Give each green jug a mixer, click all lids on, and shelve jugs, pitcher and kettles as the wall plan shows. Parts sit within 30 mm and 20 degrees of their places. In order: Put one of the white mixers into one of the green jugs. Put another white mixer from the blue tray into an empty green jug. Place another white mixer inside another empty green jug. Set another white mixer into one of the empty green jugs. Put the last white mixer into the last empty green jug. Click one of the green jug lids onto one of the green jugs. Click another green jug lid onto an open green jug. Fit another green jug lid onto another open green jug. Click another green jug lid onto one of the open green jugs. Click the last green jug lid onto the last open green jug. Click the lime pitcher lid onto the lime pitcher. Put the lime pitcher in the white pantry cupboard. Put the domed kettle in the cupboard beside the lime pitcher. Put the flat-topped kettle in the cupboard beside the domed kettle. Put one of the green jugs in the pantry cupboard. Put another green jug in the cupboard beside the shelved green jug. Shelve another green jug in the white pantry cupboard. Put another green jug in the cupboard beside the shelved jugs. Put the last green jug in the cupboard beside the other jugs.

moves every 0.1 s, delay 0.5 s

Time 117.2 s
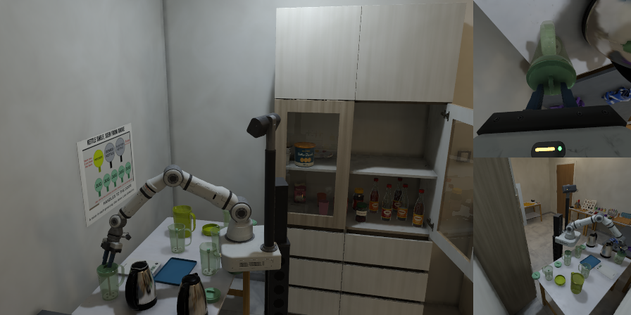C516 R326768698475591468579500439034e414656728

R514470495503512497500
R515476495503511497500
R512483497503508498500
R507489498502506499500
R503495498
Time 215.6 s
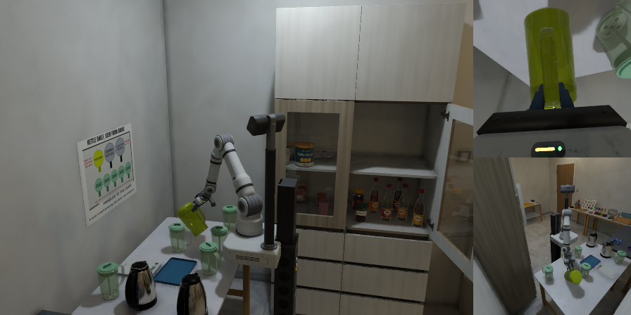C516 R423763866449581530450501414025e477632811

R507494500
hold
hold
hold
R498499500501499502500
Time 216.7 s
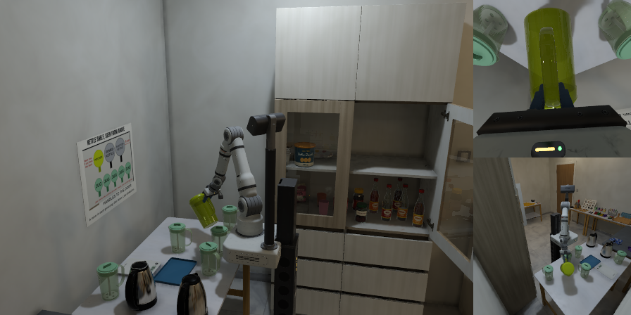C516 R442745864458580542428499431025e491618796

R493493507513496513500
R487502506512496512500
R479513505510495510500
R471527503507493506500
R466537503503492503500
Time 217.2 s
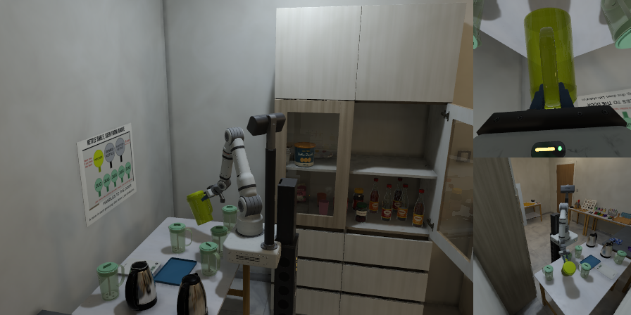C516 R440743866440564547435496424025e492621801

R464542501501492501500
R464543500500492500500
R467540499500493500500
R472536499500494500500
R480526499500496500500
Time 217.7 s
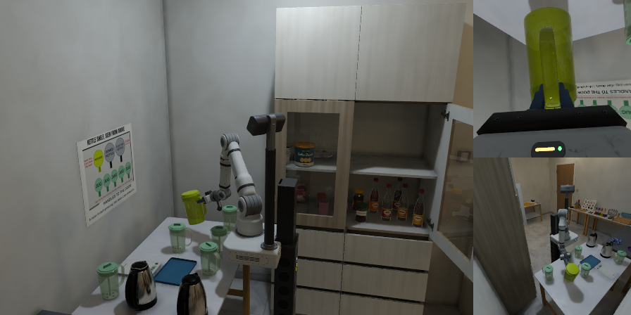C516 R430749869425542551444500417025e486632816

R488516500500497500500
R494508499
hold
hold
hold
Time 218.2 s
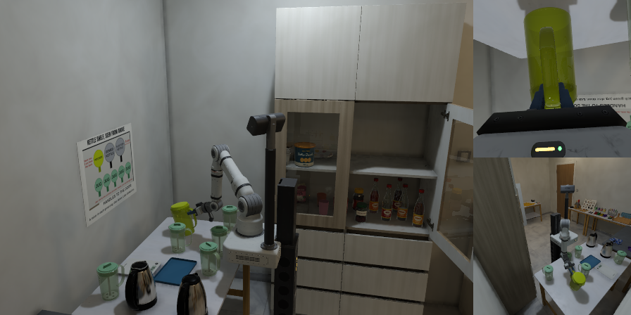C516 R413770869419542541455500411025e471652828

R501503500
R501507500
R500512501
R500515501
R500513500
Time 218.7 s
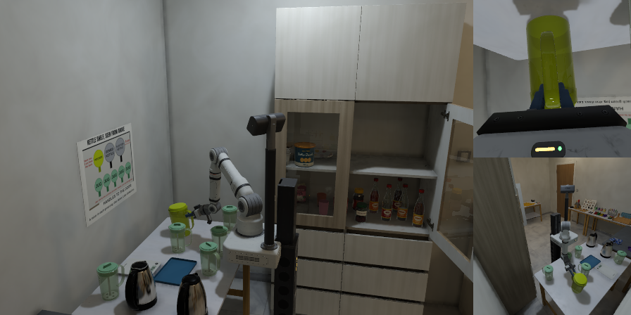C516 R410773869418541540457501410025e468657830

R500510500499500500527
hold
hold
hold
hold
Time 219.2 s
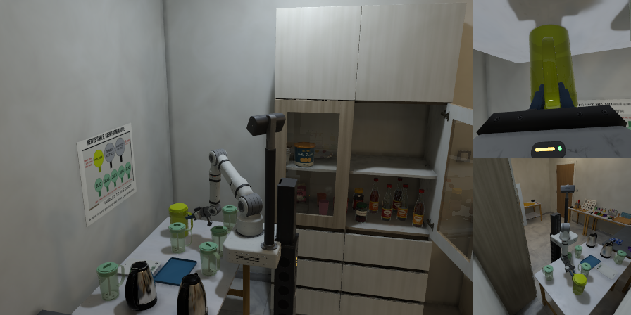C516 R411778869418541540457500410025e467661832

hold
hold
R500500500
hold
hold
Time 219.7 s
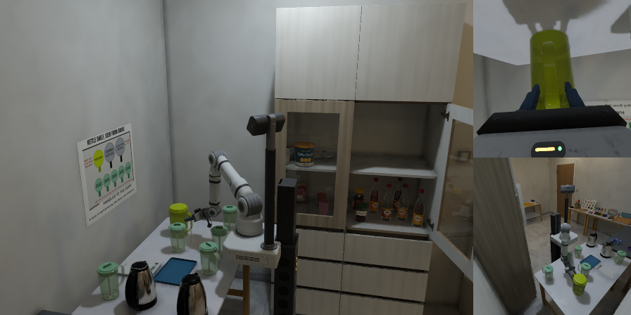C516 R410780869418541539457499410050e467663833

R504497498
R510494495
R519487491
R525481488499500498500
R526476487496500494500
R522473488493500489500
R515474490491500486500
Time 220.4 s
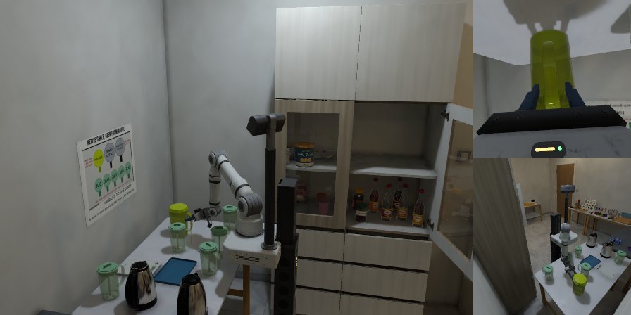C516 R411780869418542539457499410052e467662833

R509478493490500485500
R505485495490499485500
R503490498491499484500
R501499501494499484500
R498506503497499485500
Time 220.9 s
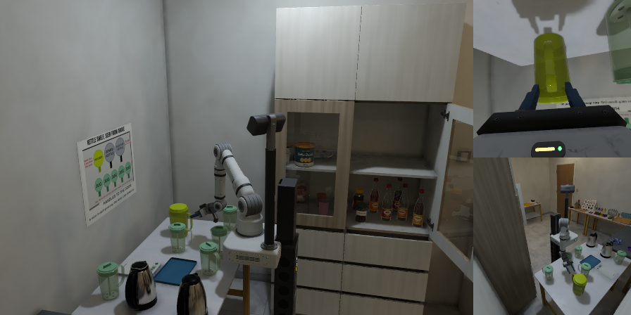C516 R422770863422550537456498410052e475648827

R497511504499500489500
R497511503500500493500
R499507502
R500502500500500499500
hold
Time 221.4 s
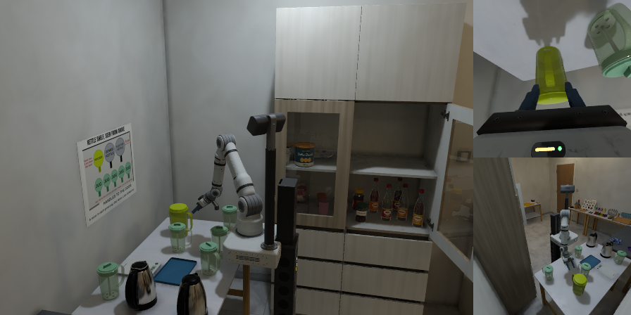C516 R425762861436572527456495410052e480633814

hold
R497504502
R493508505500499500500
R487516509
R483522511
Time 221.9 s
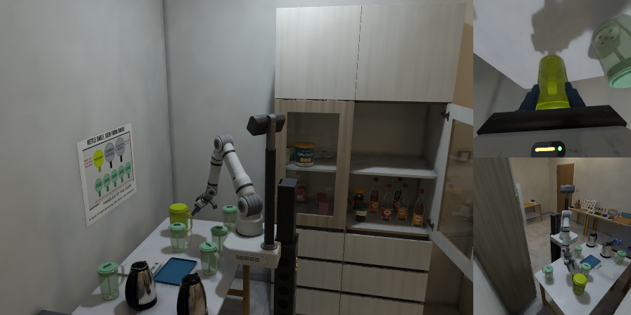C516 R424767862447581526456500410052e476634814

R482525510
R483524509
R488518506
R492512504
R496505502
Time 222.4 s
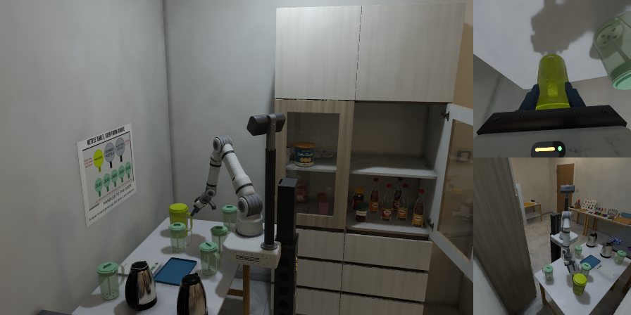C516 R421770864447581525457500410052e474637816

hold
hold
R501500500500499500460
R500500500500499500460
R500500500500500500460
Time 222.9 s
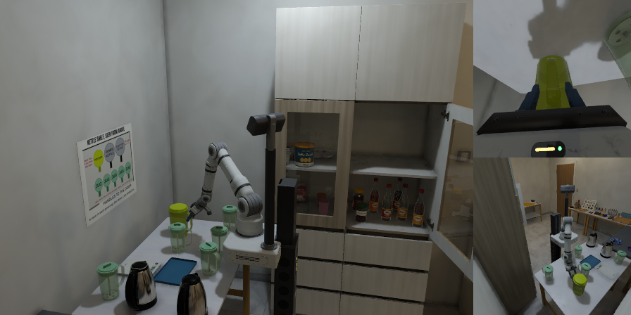C516 R414781868447581525457500410052e467647822

R500500499500501500460
R500500499500500500465
hold
hold
hold
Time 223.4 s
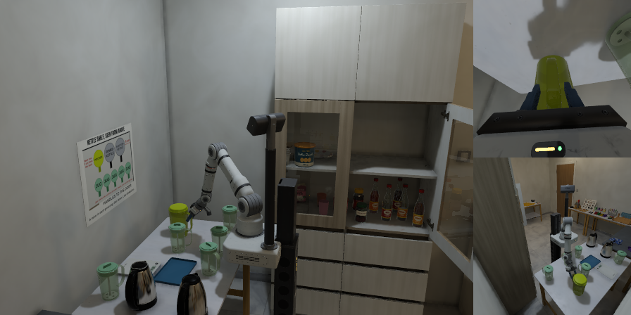C516 R413781868447581525458500409044e467648822

R501494500
R501486500
R503472500500502500500
R507462500500503501500
R517456499500507501500
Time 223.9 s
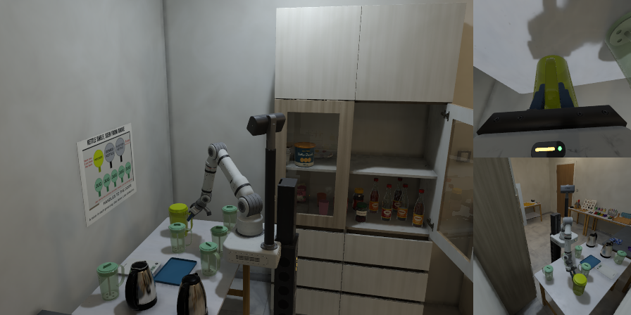C516 R413781868447581525458500409025e467648822

R528456498500512501500
R536459497500516500500
R539462497501518500500
R538467498501517500500
R535471498500515500500
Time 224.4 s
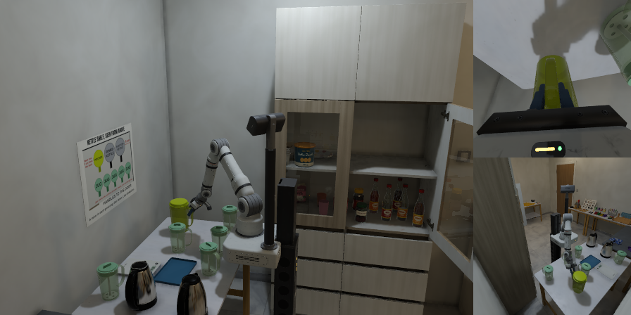C516 R415772868448581526456500410025e470641817

R526479499500510500500
R516487500500507500500
R507494500
hold
hold
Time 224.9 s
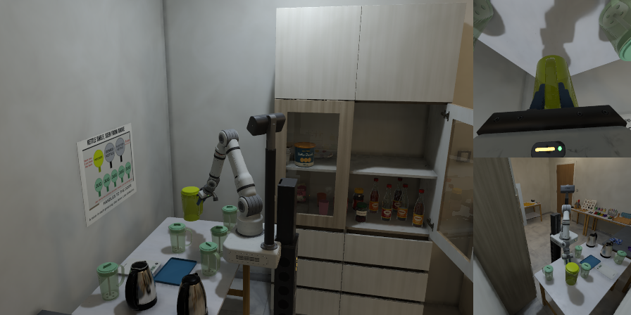C516 R432751867456581539433500425025e484624802

hold
hold
hold
R500498501
hold
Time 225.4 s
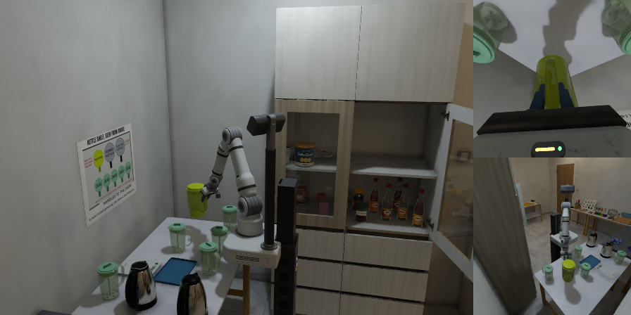C516 R440745866461581543426500433025e489619796

R500499501
R500499500501500501500
hold
R501498500
R505495500500502500500
R512490499500505500500
R524480498501510500500
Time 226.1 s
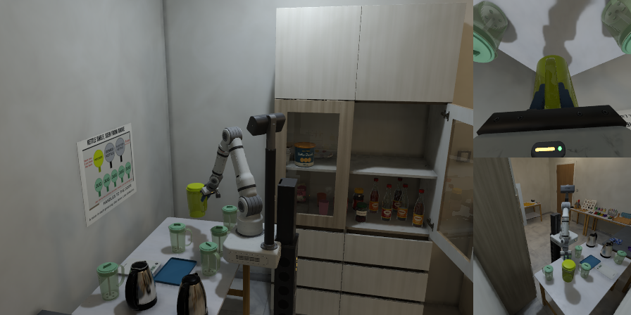C516 R440745867461581543426500433025e489619796

R536473497501513500500
R545468497501515501500
R549468496501516500500
R551468496500515500500
R552469495500514500500
